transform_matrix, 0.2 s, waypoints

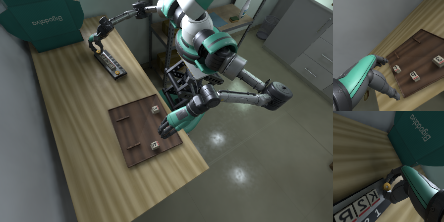R 580 -305 47, 0 1 -100, 76 -65 -1, 26, tips 14 26 124, 23 67 125, 6 67 124, -9 41 57, -22 41 52. L 384 417 175, 0 -1 -100, -100 1 0, 96, tips 15 12 123, 21 -106 124, 4 -106 125, -13 -107 122, -28 -104 102. Base. Camera 573 638 786, -27 -42 -86, -91 40 9
right matrix: 0.648 0.762 -0.001 0.580 0.762 -0.648 0.011 -0.305 0.007 -0.008 -1.000 0.047; gripper: 0.026; thumb: 0.014 0.026 0.124; index: 0.023 0.067 0.125; middle: 0.006 0.067 0.124; ring: -0.009 0.041 0.057; little: -0.022 0.041 0.052
left matrix: -0.008 -1.000 0.000 0.384 -1.000 0.008 -0.007 0.417 0.007 0.000 -1.000 0.175; gripper: 0.096; thumb: 0.015 0.012 0.123; index: 0.021 -0.106 0.124; middle: 0.004 -0.106 0.125; ring: -0.013 -0.107 0.122; little: -0.028 -0.104 0.102
base: 0.000 0.000 0.000

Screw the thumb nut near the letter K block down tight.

right matrix: 0.212 0.977 -0.002 0.579 0.977 -0.212 0.011 -0.305 0.010 -0.004 -1.000 0.049; thumb: 0.014 0.026 0.123; middle: 0.006 0.066 0.124; ring: -0.010 0.041 0.058; little: -0.021 0.041 0.052
left matrix: -0.008 -1.000 0.000 0.383 -1.000 0.008 -0.006 0.416 0.006 0.000 -1.000 0.175
